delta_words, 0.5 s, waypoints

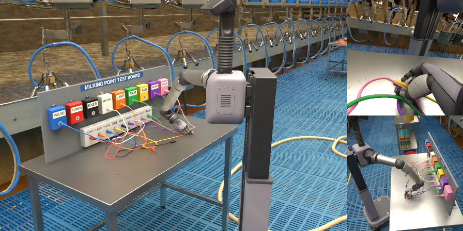R 96 719 1958, 57 78 27, 44 -1 -90, 9, tips 14 24 104, 13 55 105, 5 37 62, -8 34 55. Base. Camera 1530, 0 30 95, 100 0 0

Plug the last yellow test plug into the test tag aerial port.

R down 2 away 1 tipaway 0 close 9t498506500i500493500m500500499r500500500 B500500500
